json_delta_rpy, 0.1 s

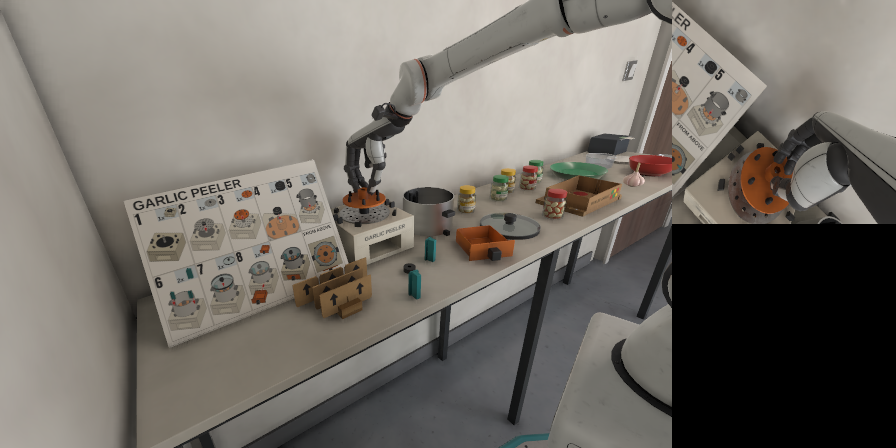R 708 -66 178, 4 4 -100, 100 -8 4, 16, tips 22 48 176, 33 89 178, 8 81 175, -14 61 80, -31 60 72. Base. Camera 172 574 463, 65 -63 -42, -72 -69 -8

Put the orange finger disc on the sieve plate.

{"arm": {"position": {"x": 0.1, "y": 0.5, "z": -3.1}, "rotation": {"roll": 0.0, "pitch": 0.1, "yaw": 0.5}, "grip": 0.01}}
